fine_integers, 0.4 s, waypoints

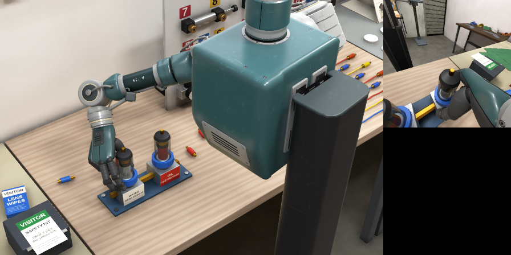R 424 41 75, -39 -24 -89, -53 85 0, 71, tips 14 3 124, 23 89 126, 6 90 125, -10 42 58, -22 40 52. Base. Camera -480 708 1136, 55 -55 -63, -71 -71 1
42399,4053,7493,7333,-25768,1775,7136,1401,348,12432,2333,8926,12559,604,9043,12530,-961,4169,5806,-2200,4049,5249,0,0,0

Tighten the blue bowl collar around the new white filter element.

42288,4185,7635,18934,-20082,4632,7152,1465,320,12429,2368,8923,12557,635,9041,12524,-957,3965,6407,-2150,3878,5861,14,9,3
